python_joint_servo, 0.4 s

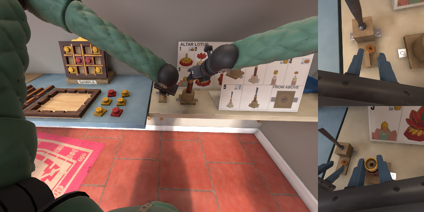R joints -44 140 52 132 -118 42 80, 684 -64 148, 64 34 -69, 47 -88 0, 25. L joints 128 30 -125 133 -115 71 93, 654 69 64, 63 9 -77, -15 -96 -24, 31. Torso joints 444. Base. Camera 143 14 411, 74 13 -66, 18 -98 0
right.servo_j([-0.768, 2.440, 0.905, 2.300, -2.065, 0.742, 1.388])
right.gripper.move(0.025)
left.servo_j([2.237, 0.515, -2.184, 2.318, -2.009, 1.231, 1.628])
left.gripper.move(0.031)
torso.move(0.444)
base.move(0.000, 0.000, 0.000)

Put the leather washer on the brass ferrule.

right.servo_j([-0.806, 2.441, 0.902, 2.306, -2.127, 0.749, 1.424])
right.gripper.move(0.000)
left.servo_j([2.236, 0.515, -2.185, 2.316, -2.009, 1.230, 1.626])
